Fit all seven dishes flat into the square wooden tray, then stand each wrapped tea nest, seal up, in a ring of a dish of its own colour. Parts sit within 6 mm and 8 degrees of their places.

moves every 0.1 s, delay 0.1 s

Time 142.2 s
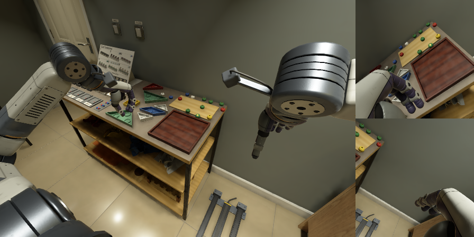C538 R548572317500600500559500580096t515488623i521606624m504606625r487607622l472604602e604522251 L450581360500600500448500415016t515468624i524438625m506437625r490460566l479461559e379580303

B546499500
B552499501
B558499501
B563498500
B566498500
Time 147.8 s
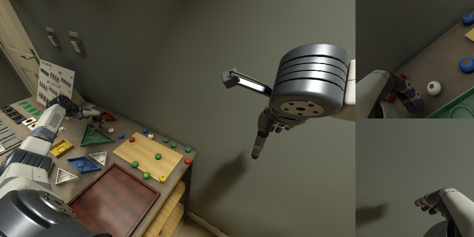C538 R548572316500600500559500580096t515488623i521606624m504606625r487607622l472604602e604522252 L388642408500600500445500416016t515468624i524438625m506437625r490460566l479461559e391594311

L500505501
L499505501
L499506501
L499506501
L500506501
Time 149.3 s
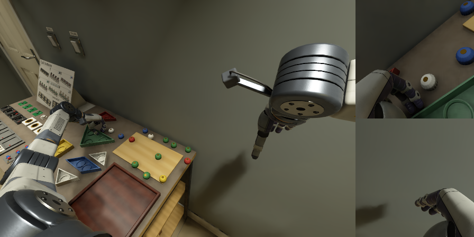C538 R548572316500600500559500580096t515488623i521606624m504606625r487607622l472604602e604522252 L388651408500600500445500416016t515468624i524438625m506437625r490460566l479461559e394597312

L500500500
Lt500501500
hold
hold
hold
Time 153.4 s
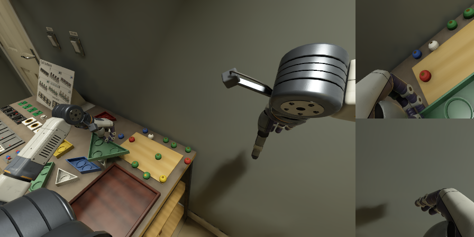C538 R548572316500600500559500580096t515488623i521606624m504606625r487607622l472604602e604522252 L419632373496600495446493416000t516460624i524448625m506449624r490457556l478458551e382606281

L539501457497500501500
L538502458497501501500
L539504457497501501500
L539505457497500501500
L535507461
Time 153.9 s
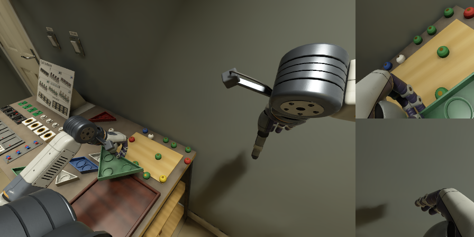C538 R548572316500600500559500580096t515488623i521606624m504606625r487607622l472604602e604522252 L437633351493599492446489417000t516460624i524448625m506449624r490457556l478458551e383610272

L528506469498500500500
L518505480
L509502490
hold
hold
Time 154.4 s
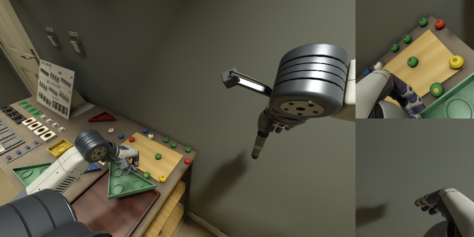C538 R548572316500600500559500580096t515488623i521606624m504606625r487607622l472604602e604522252 L450636337493599489446487417000t516460624i524448625m506449624r490457556l478458551e385613267

hold
L500499500499500501500t505460476l502503503
hold
L500500500l502503503
hold
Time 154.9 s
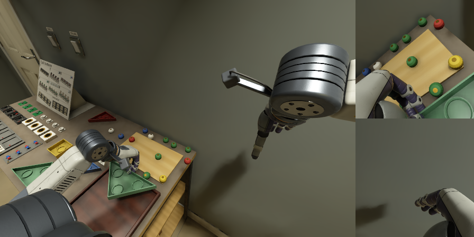C538 R548572316500600500559500580096t515488623i521606624m504606625r487607622l472604602e604522252 L450636337492599488446486417000t516460624i524448625m506449624r490457556l479461553e385613268

hold
L500499500
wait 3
L499505499500503498500
L498511498501506497500
L498514498
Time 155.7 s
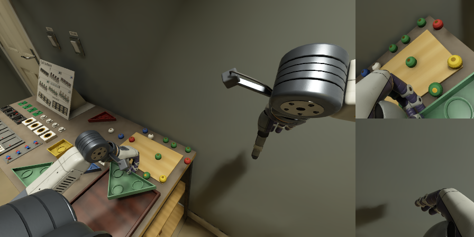C538 R548572316500600500559500580096t515488623i521606624m504606625r487607622l472604602e604522252 L449638337493599489444487418000t516460624i524448625m506449624r490457556l480462554e385613267

L498513499500502499500
L500513500
L501513500
L501511501
L500508502
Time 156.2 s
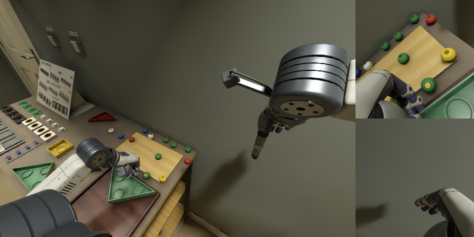C538 R548572316500600500559500580096t515488623i521606624m504606625r487607622l472604602e604522252 L449645337495599489441488420000t516460624i524448625m506449624r490457556l480462554e386614262

L500504502
hold
hold
L500501501500500500500
hold
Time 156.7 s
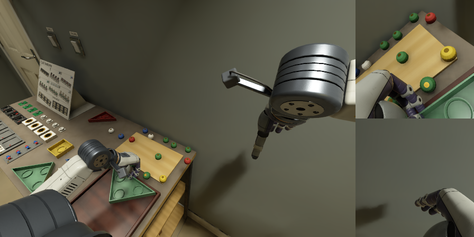C538 R548572316500600500559500580096t515488623i521606624m504606625r487607622l472604602e604522252 L449646337495599490441489420000t516460624i524448624m506449624r490457556l480462554e386614262

L500501500
L500501500500499500500l500501501
L500501501
L499501502500499501500
hold
hold
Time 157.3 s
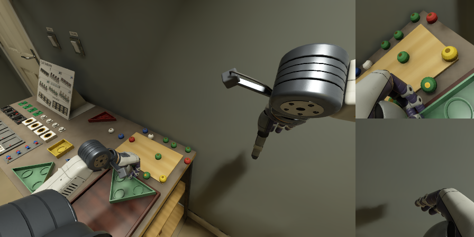C538 R548572316500600500559500580096t515488623i521606624m504606625r487607622l472604602e604522252 L449646338495599490442489419000t516460624i524448624m506449624r490457556l479463555e386615262

hold
L500502500t502478491i497510496m499510495
Lt500501500i500501500m500501500
L500500501t500502500i500498500m501498500
L499497501t500503499i501495500m501496500
L500489500t500505499i501491500m500491500r500501502l500500501
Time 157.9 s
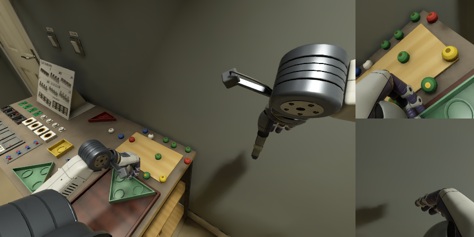C538 R548572316500600500559500580096t515488623i521606624m504606625r487607622l472604602e604522252 L449646338494599490442489419001t515464624i524448624m506448625r490457556l479463555e386615262

L499481501500499499500t500505500i500492501m500492501r500502506
L492482511501497499500t500503501r500501504l500499504
L483488522502495499500r500503504
L474492535504493498500m500499500r500502504
L468492542505491497500t500499500r500501505
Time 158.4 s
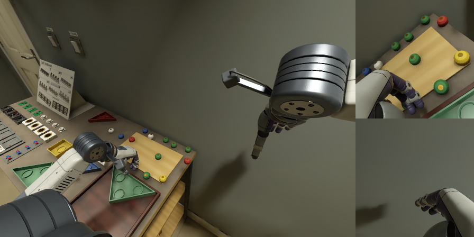C538 R548572316500600500559500580096t515488623i521606624m504606625r487607622l472604602e604522252 L446639342496600491445490417015t515469624i524439625m506439625r490459561l479462558e385613266

L465492546505490497500l500499501
L465494546506490498500
L466496546506490498500
L465497546506490498500
L465498546506490498500
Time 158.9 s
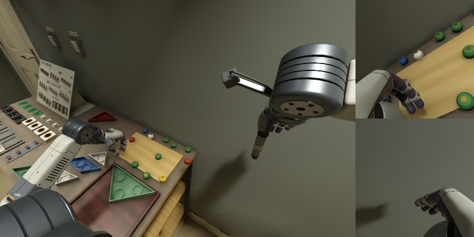C538 R548572316500600500559500580096t515488623i521606624m504606625r487607622l472604602e604522252 L430636365502600500459500409015t515468624i524439625m506439625r490460566l478461560e386613272

L465499546507490499500
L465500547507489499500
L466501546506489499500
L466501546506490500500
L466501546507490500500
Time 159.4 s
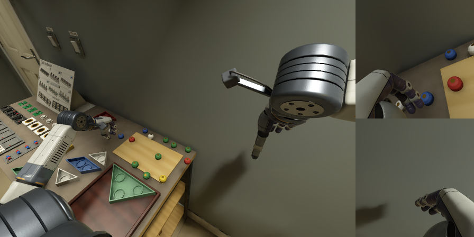C538 R548572316500600500559500580096t515488623i521606624m504606625r487607622l472604602e604522252 L412636389504599510476510403015t515468624i524439625m506439625r490460566l478461560e388612283

L466502546507490500500
L466504546507490500500
L466506547507490501500
L467508547507489501500
L467511547507489501500
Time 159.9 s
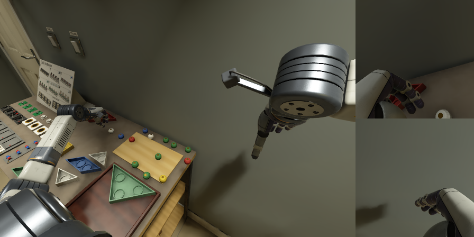C538 R548572316500600500559500580096t515488623i521606624m504606625r487607622l472604602e604522252 L395637412503598521493521402015t515468624i524439625m506439625r490460566l478461560e392608298

L468513546506490501500
L473513538505492501500
L479511529505493501500
L489508516
hold
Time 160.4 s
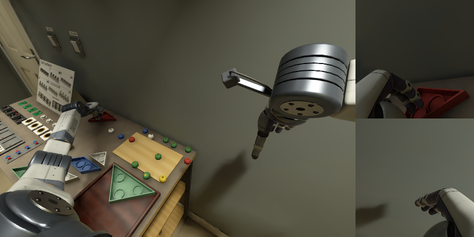C538 R548572316500600500559500580096t515488623i521606624m504606625r487607622l472604602e604522252 L380642433499596530508530405015t515468624i524439625m506439625r490460566l478461560e402601316

hold
hold
hold
L501506500
L502512499
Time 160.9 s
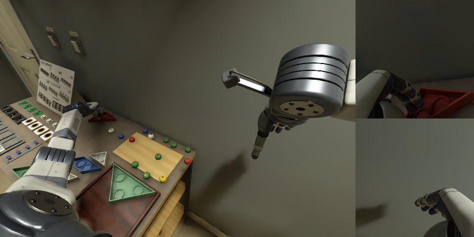C538 R548572316500600500559500580096t515488623i521606624m504606625r487607622l472604602e604522252 L380643435498595531509531405015t515468624i524439625m506439625r490460566l478461560e404600318

L502516499
L501515499500500501500
L501510500
hold
hold
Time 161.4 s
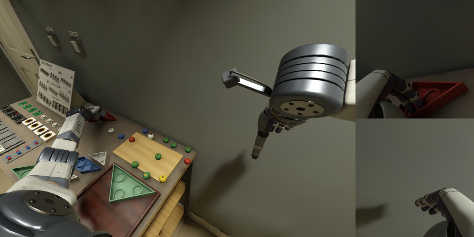C538 R548572316500600500559500580096t515488623i521606624m504606625r487607622l472604602e604522252 L380650434497595531509531405015t515468624i524439625m506439625r490460566l478461560e405601319

hold
Lt500495500i500505500m501505500
hold
Lt500495500i500506500m500505500
Lt500495500i500506500m500505500
Lt500495500i500506500m500505500
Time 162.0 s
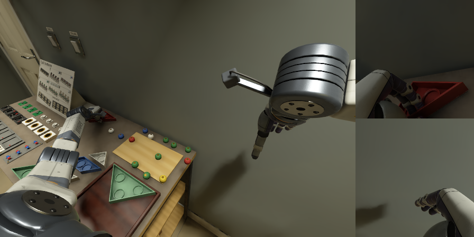C538 R548572316500600500559500580096t515488623i521606624m504606625r487607622l472604602e604522252 L380650434497595531509531405004t515463624i524444626m506443625r490460566l478461560e406601319

Lt500495500i500503500m500503500
Lt501484494i497509496m499507496r500500499l501500499
Lt504469484i495516492m498515491r500500497l501500497
L500498500t506458473i494523488m498521486
L500490500t507460474i495522488r500500497l501500497
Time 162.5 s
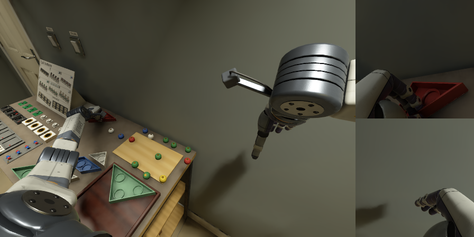C538 R548572316500600500559500580096t515488623i521606624m504606625r487607622l472604602e604522252 L380650434497595531509531405000t515459624i522447626m506446625r490460564l479461558e406601319

L500480500t507460475i495524488m498521487r500500497l501500497
L500471500r500500497
L502469494500504499500r500500497l500500498
L505474483500511500500
L511483470499518500500i493522488m497522486r500499497l500499498
